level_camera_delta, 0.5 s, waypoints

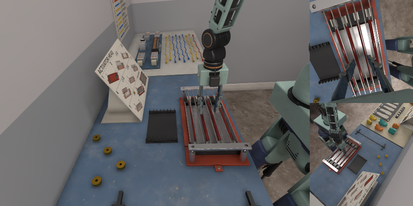R 179 473 612, 0 100 0, 100 0 -4, 47. Base. Camera 564, -5 57 82, 100 8 0

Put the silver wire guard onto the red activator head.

R500508500500500500491 B500500500
